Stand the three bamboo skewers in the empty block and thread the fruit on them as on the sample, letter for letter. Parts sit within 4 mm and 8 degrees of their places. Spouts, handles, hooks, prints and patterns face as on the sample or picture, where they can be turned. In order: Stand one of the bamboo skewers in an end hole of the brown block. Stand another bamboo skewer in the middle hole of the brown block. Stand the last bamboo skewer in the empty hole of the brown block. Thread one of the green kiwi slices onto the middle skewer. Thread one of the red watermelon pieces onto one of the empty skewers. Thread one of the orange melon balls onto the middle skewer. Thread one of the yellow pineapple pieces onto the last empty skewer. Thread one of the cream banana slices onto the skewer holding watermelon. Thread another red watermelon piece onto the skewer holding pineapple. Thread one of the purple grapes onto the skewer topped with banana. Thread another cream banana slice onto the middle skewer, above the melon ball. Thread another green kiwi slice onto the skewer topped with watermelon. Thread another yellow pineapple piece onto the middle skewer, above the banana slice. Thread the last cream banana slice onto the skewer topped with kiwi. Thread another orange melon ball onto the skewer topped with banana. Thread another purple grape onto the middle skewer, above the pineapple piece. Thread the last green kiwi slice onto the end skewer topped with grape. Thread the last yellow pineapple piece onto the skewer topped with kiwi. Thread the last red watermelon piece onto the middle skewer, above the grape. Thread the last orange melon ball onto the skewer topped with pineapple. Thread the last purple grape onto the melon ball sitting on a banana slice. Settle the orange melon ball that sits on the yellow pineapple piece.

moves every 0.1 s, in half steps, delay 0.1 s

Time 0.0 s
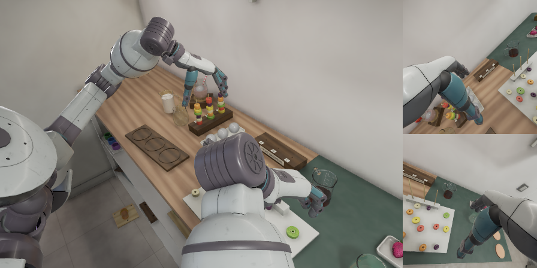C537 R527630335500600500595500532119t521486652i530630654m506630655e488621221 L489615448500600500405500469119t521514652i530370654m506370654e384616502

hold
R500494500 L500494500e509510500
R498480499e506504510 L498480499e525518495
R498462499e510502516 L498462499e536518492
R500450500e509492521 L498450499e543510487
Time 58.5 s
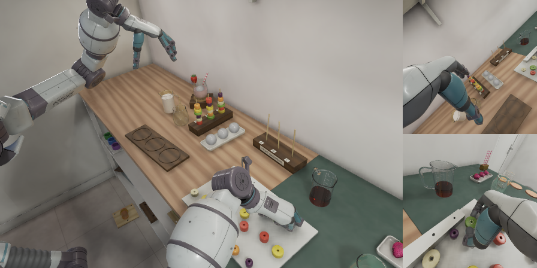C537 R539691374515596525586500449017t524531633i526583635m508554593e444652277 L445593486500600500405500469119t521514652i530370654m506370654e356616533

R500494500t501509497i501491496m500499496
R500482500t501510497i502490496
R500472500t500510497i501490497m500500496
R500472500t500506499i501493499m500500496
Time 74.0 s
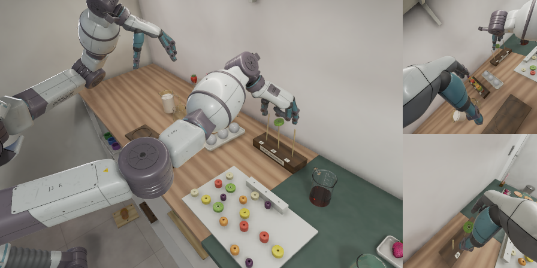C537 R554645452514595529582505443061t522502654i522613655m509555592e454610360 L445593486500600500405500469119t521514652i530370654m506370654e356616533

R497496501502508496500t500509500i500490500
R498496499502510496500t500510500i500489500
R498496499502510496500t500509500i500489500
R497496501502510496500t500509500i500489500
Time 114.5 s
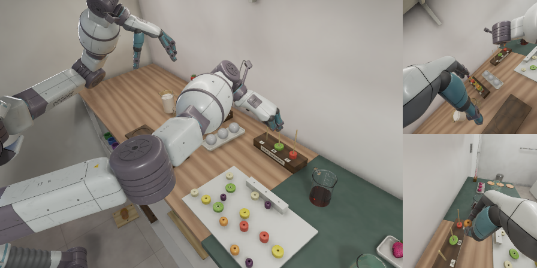C537 R547645441538589524554500416007t521539653i523578654m509555578e457599348 L445593486500600500405500469119t522514652i530370654m506370654e356616533

R516488517
hold
hold
hold
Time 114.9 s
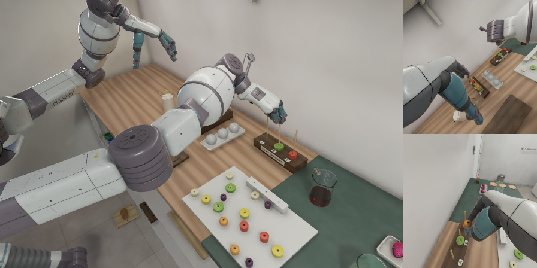C537 R550643445539589524554499416007t521539653i523578654m509555578e455598356 L445593486500600500405500469119t521514652i530370654m506370654e356616533

R511502517
R519504533501500498500
R517508536
R512512524
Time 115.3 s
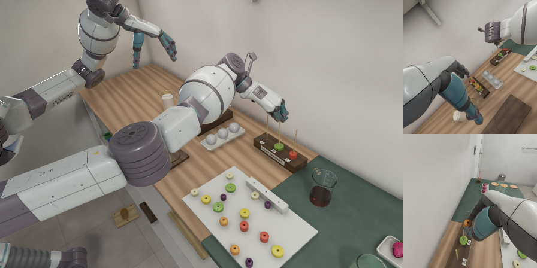C537 R552643449539589525554500416007t521539653i523578654m509555578e453599361 L445593486500600500405500469119t522514652i530370654m506370654e356616533

R506512510
R504512500
R501512498
R498516499
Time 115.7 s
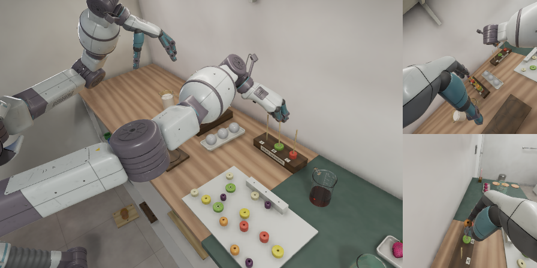C537 R554646451539589525554499416007t521539653i523578654m509555578e452600366 L445593486500600500405500469119t522514652i530370654m506370654e356616533

R497516501
R499514502
R502514501
Rt501511497i502491497
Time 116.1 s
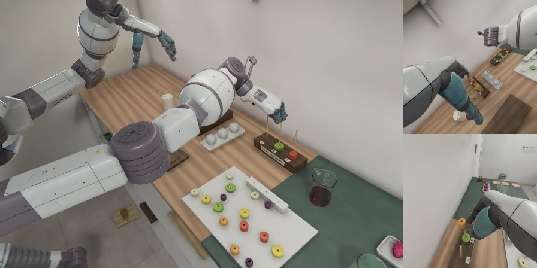C537 R553648451540588525554499416000t523551649i525566651m509555578e452602365 L444592486500600500405500469119t521514652i530370654m506370654e356616533

Rt501512496i502490496
Rt499489504i498512504m499499514
Rt499492503
Rt499496503i498511503
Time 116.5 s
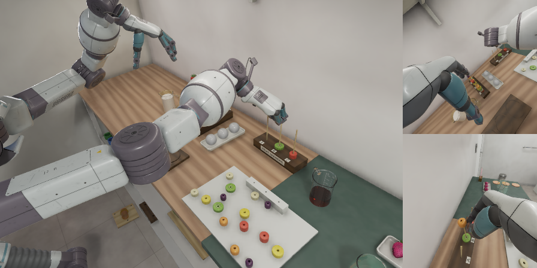C537 R553649451540588525554499416000t522549651i525570653m509554585e452602365 L445593486500600500405500469119t521514652i530370654m506370654e356616533

Rt500491501i499505501m500500503
Rt500489500i499505500m500500501
R502498501t500488500i499506500
hold
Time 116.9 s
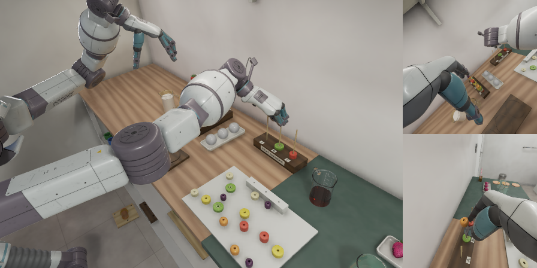C537 R554649451540588525554499416009t521537653i523580655m508554592e452602365 L445593486500600500405500469119t521514652i530370654m506370654e356616533

hold
hold
R501492503
R503476504
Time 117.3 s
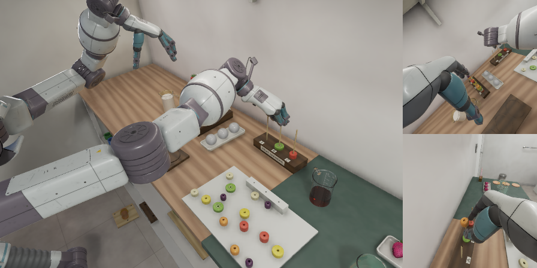C537 R554648451540588525554499416016t521533653i523584655m508554593e452602366 L445593486500600500405500469119t521514652i530370654m506370654e356616533

R503468506
hold
hold
hold
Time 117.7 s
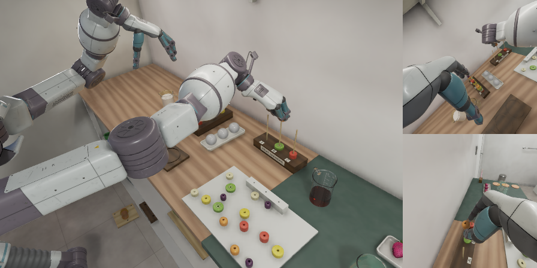C537 R554644452540588525554499416016t521533653i523584655m508554593e451600368 L444593486500600500405500469119t521514652i530370654m506370654e356616533

hold
hold
R501498489t500502500i500498500
R502496479t500505500i500495500
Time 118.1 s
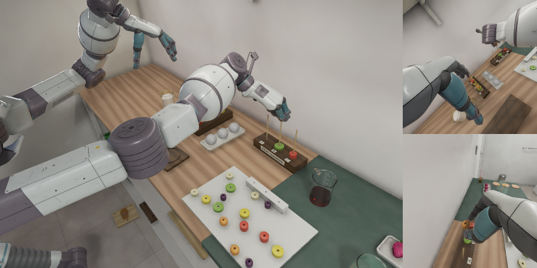C537 R554644452540588525554499416016t521533653i523584655m508554593e451600368 L445593486500600500405500469119t522514652i530370654m506370654e356616533

R502498479t500509500i501492500
Rt500511500i501490500
Rt500502499i500496499
Rt501510497i502488496m500500498
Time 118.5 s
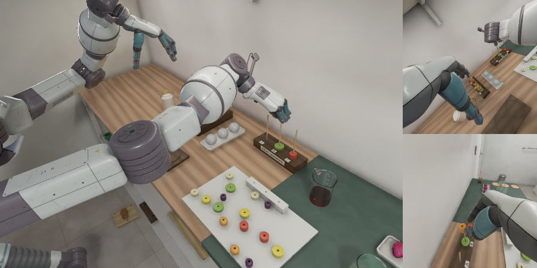C537 R555644449540588525554499416002t521542653i524575655m508554593e453599364 L445593485500600500405500469119t522514652i530370654m506370654e356616533

Rt500500501i500498500m500500501
Rt500500501m500500501
R501502498t499499501i499502502
R500508500t501507498i501494498m500500499
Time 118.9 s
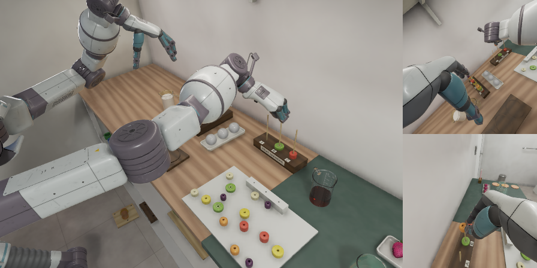C537 R554644449540588525554499416000t521543653i524572655m508554593e453599364 L445593486500600500405500469119t521514652i530370654m506370654e356616533

R500514500t502517494i503484494m500500496
R500520500t500499500i500501500m500501500
R502520501t500503499i500497499m500500499
R500518500t501510497i502490497m500500497
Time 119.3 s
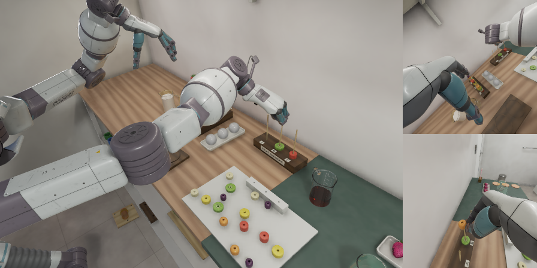C537 R554647449539588525554499416000t522548651i525567653m508554591e453601364 L445593486500600500405500469119t521514652i530370654m506370654e356616533

R500510500t502517494i503483493
Rt501513495i502488495m500500496
Rt501506498i501494498m500500496
Rt500501500i500499500
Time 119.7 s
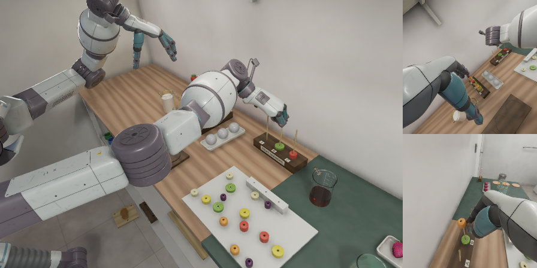C537 R555649449540588525554499416000t521550651i525565653m508554587e453602364 L445593486500600500405500469119t522514652i530370654m506370654e356616533

R500502500t500495502i499506502m500500506
R502516501t500498501i499503501
R501534503t500497501i499504501m500500507
R503554504t500498501
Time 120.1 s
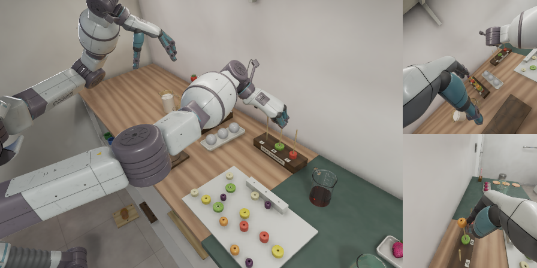C537 R555651449540588525554499416000t521547652i525569654m508554592e453602364 L444593486500600500405500469119t522514652i530370654m506370654e356616533

R504566505
R504572505
R503570506
R502562505
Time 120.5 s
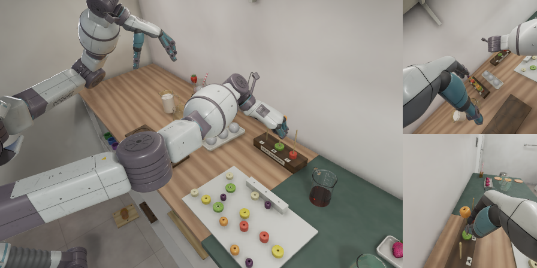C537 R555664450539589525554499416000t521545653i524570655m508554593e453609365 L445593486500600500405500469119t521514652i530370654m506370654e356616533

R500552504
R501538503
R502524501
R501512498
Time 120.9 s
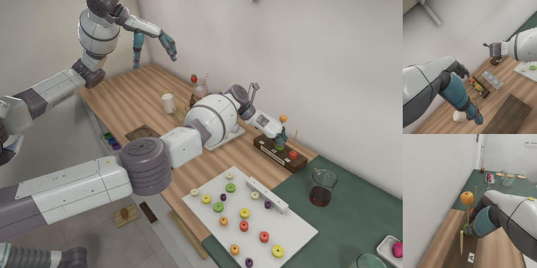C537 R556674451539588525554499416000t521545653i524571655m508554593e452615368 L445593486500600500405500469119t521514652i530370654m506370654e356616533

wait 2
R500500500
hold
R500496500
R500490500
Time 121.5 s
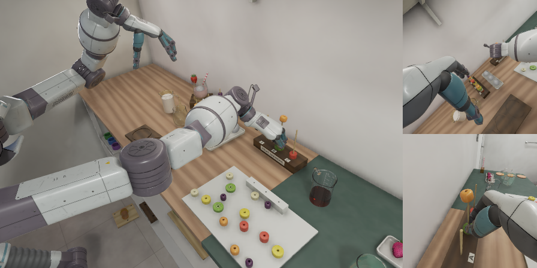C537 R556675451540588525554499416000t521545653i524571655m508554593e452616368 L445593486500600500405500469119t521514652i530370654m506370654e356616533

R500490500
hold
hold
hold
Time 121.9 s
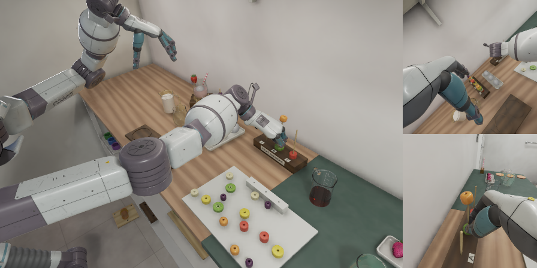C537 R556673451540588525554499416000t521545653i524571655m508554593e452615368 L445593486500600500405500469119t521514652i530370654m506370654e356616533

R500500500t500497500i499504500
R500498500t500493500i499507500
Rt501490500i499510500
Rt501488500i499511500
Rt500489500i498511500
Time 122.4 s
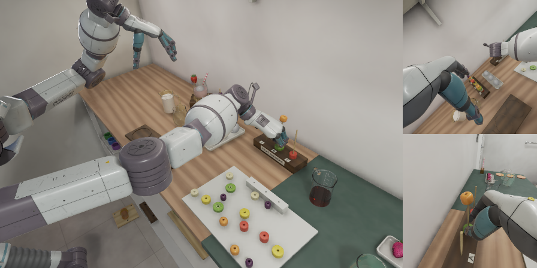C537 R556673451540588525554499416008t521538653i523578655m508554593e452615368 L445593486500600500405500469119t522514652i530370654m506370654e356616533

R500498500i499508500
R502482501i499504500
R504464502
R504448502
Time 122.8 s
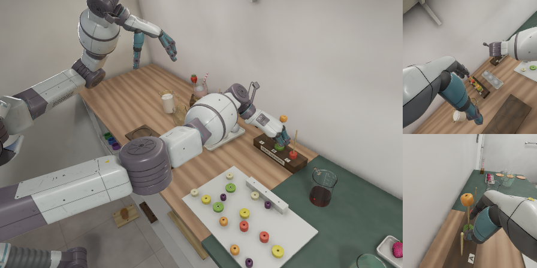C537 R556671451540588525554499416021t521529653i522587655m508554593e452614368 L445593486500600500405500469119t522514652i530370654m506370654e356616533

R504442502
R505440503
R504444505
R504452505501500503500
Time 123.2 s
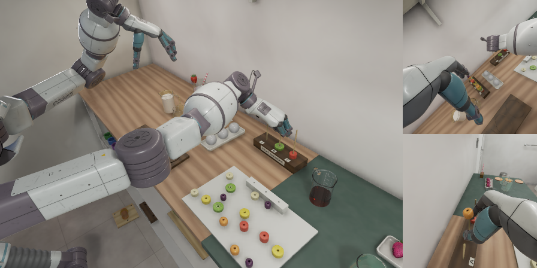C537 R557659451540588525554499416021t521529653i522587655m508554593e451608369 L445593486500600500405500469119t522514652i530370654m506370654e356616533

R504462502500500504500
R502466501500500504500
R502466501500500504500
R504468500500500504500
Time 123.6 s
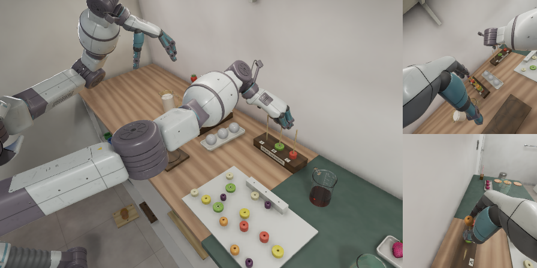C537 R557651452537589525554501416021t521529653i522587655m508554593e450604371 L445593486500600500405500469119t521514652i530370654m506370654e356616533

R504474500500500504500
R502484501
hold
hold
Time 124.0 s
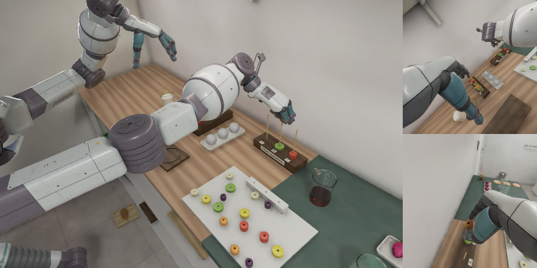C537 R558647452535590525554502416021t521529653i522587655m508554593e449601374 L445593486500600500405500469119t521514652i530370654m506370654e356616533

hold
Rt500505500i500497500
R502500501t500507500i500495500
hold
R502500501t500505500i500495500
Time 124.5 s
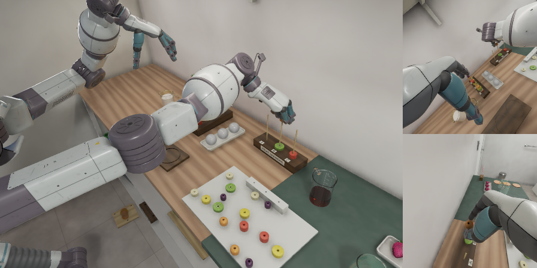C537 R558647452535590525554502416015t521534653i523584655m508554593e449601374 L445593486500600500405500469119t521514652i530370654m506370654e356616533

Rt500504500i501495500
Rt500504500i501495500
Rt500503499
Rt501512497i501489497m500500497
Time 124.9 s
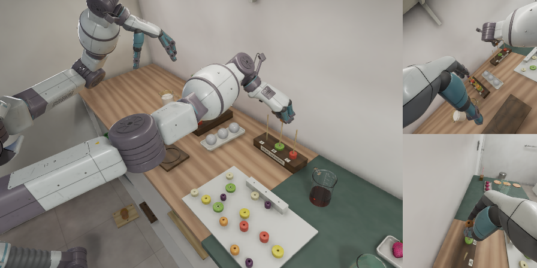C537 R558647452535590525554502416010t521537654i523581655m508554593e448601374 L445593486500600500405500469119t521514652i530370654m506370654e356616533

Rt502520493i503480493m500499496
Rt503522492i504478492
Rt503523492i504478492m500500496
R500500500501500498500m500500496
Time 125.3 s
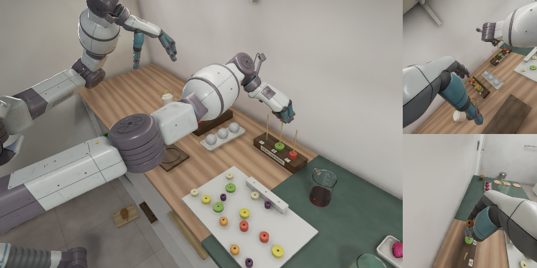C537 R558647452535590525554502416006t520539652i524578655m508553589e448601374 L445593486500600500405500469119t522514652i530370654m506370654e356616533

R498500499502500496500t504522493m500500496
R496500498505500494500m500500496
R495500497508500489500
R493502496509500487500t506522493m500500496
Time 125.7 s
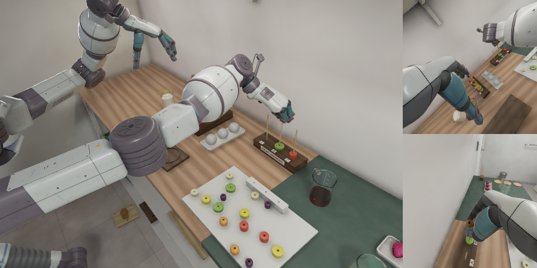C537 R558647452538588527554502416006t519539652i524578654m508554584e450601371 L445593486500600500405500469119t522514652i530370654m506370654e356616533

R493504496510500485500
R492504498513500484500m500500497
R493504496513500484500m500501498
R495502497509500487500
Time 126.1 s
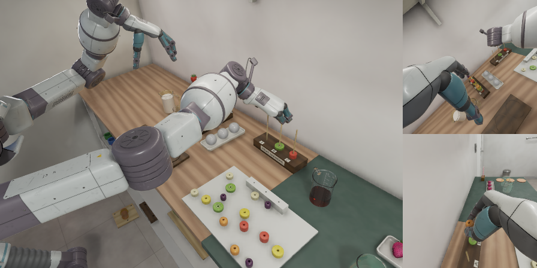C537 R557647451548581534554503416006t520539652i524578654m509554581e454602361 L445593486500600500405500469119t521514652i530370654m506370654e356616533

R496502498507500490500m500502498
R497502501505500494500
R497504501
R498506499
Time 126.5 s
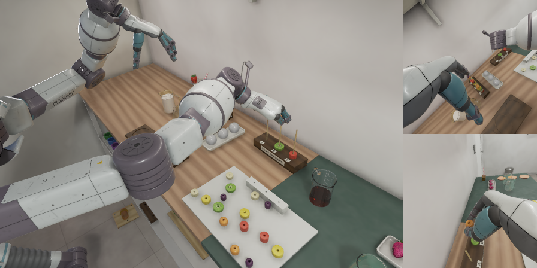C537 R556647451553576537555503416008t520539652i524578654m508556578e456603355 L445593486500600500405500469119t521514652i530370654m506370654e356616533

R500508500
R500508500
R500508500
hold
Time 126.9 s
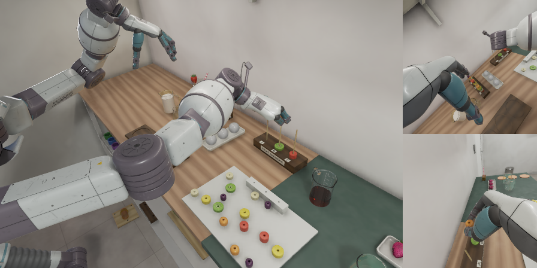C537 R556648451553576538555503416008t521539652i524578654m508556578e456603354 L444592486500600500405500469119t521514652i530370654m506370654e356616533

hold
R502508501t505523493
R502510501
R502512501
R502514501
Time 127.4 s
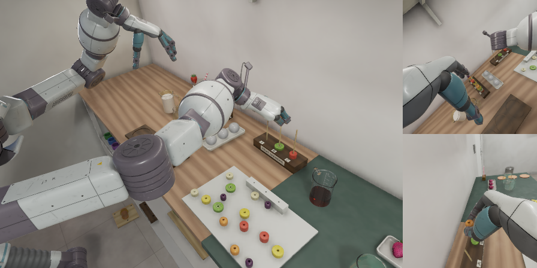C537 R556648451553576538555503416008t522539653i524578654m508556578e456603354 L444592486500600500405500469119t521514652i530370654m506370654e356616533

R502516501
R502516501
hold
hold
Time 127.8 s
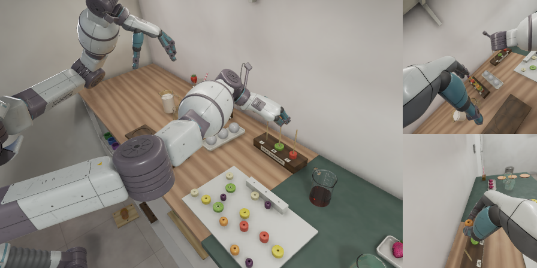C537 R556648451553576538555503416008t525539653i524578654m508556578e456604354 L444592486500600500405500469119t521514652i530370654m506370654e356616533

hold
hold
hold
R503514499t500522493
hold
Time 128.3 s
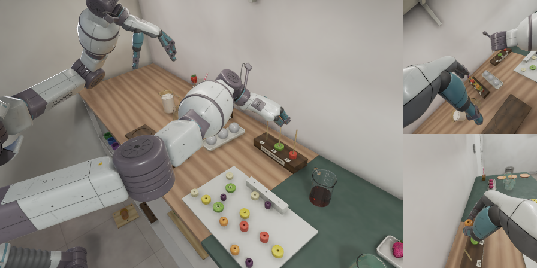C537 R556648451553576538555503416008t525539653i524578654m508556578e456604354 L444592486500600500405500469119t522514652i530370654m506370654e356616533

hold
R504514502
hold
hold
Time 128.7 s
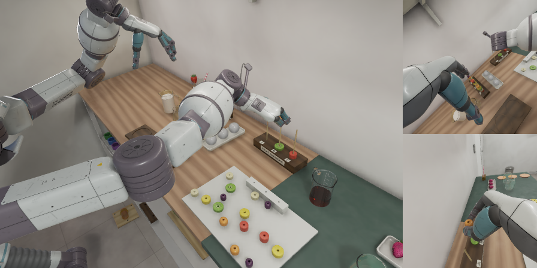C537 R556649451553576538555503416008t525539653i524578654m508556578e456604354 L444592486500600500405500469119t521514652i530370654m506370654e356616533

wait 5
R502514501
hold
Rt499522493
hold
hold
hold
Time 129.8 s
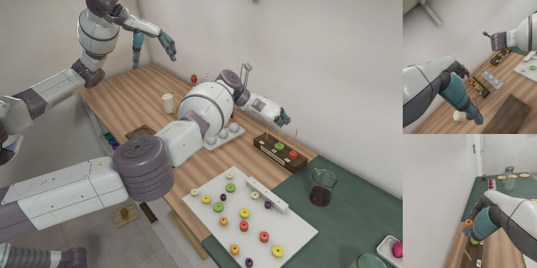C537 R556649451553576538555503416008t524539653i524578654m508556578e456604354 L444592486500600500405500469119t522514652i530370654m506370654e356616533

hold
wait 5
R502516501
hold
hold
